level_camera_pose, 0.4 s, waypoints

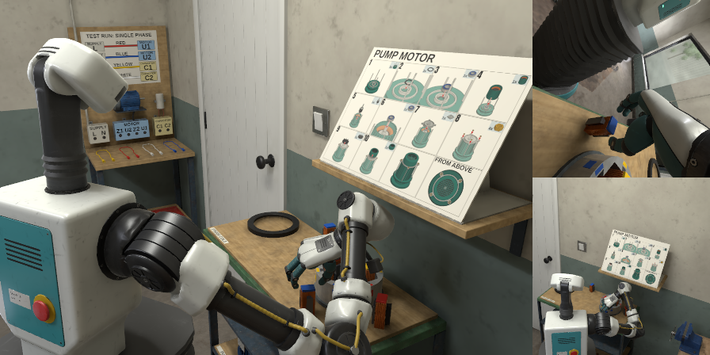R 95 586 930, -15 92 37, -98 -9 -17, 50, tips 15 15 124, 24 79 125, 7 79 125, -10 40 66, -21 39 60. Base. Camera 693, 0 33 94, 100 1 0
R524647482485592537402491483050t500500500i500500500m500500500r500500500l500500500 B500500500

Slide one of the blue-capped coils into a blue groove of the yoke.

R524651483485591538402490484034t500508500i500491500m500491500l500500499
